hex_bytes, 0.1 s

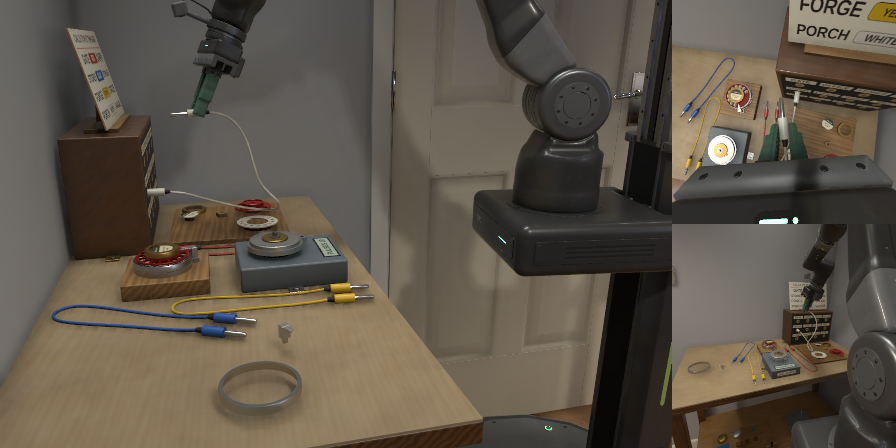R -245 110 1046, -37 91 -20, -47 1 88, 13. Base. Camera 363, 0 30 95, 100 1 0

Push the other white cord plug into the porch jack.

7C29327E67DC802875FFF800800800
